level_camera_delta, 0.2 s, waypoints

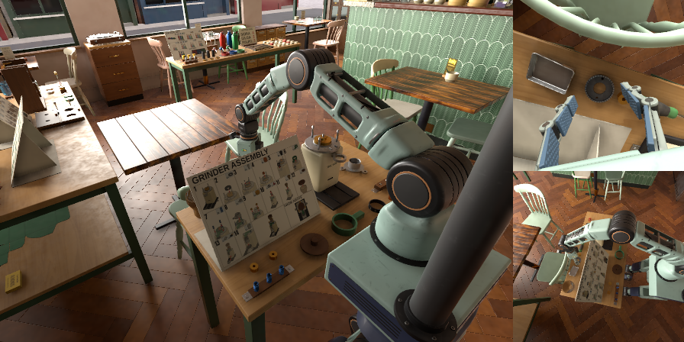R -42 674 938, 1 100 -1, 37 0 93, 86. Base. Camera 734, -2 57 82, 100 3 0

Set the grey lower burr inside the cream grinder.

R501507500 B500500500
